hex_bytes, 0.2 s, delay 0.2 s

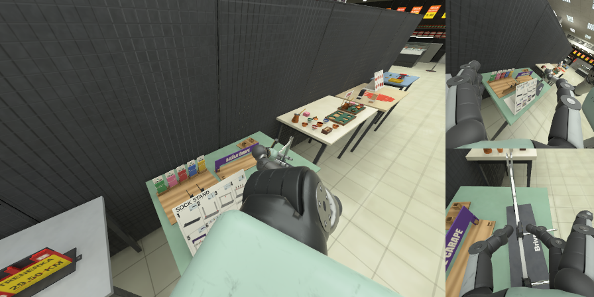R 333 630 697, 63 57 54, 66 -3 -75, 21, tips 0 -20 145, 23 96 135, 0 18 147, -23 100 131. L -427 295 -21, 22 7 97, 91 -38 -18, 126, tips 0 76 145, 23 -74 147, 0 -74 147, -23 -74 147. Base. Head -60 40. Camera 892, 0 64 77, 100 0 0

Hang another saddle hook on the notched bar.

7FF810769800800800D3F8008008008008197DF800800800800800800800800800800800800000800800800800800800800800800800800800800800800800800
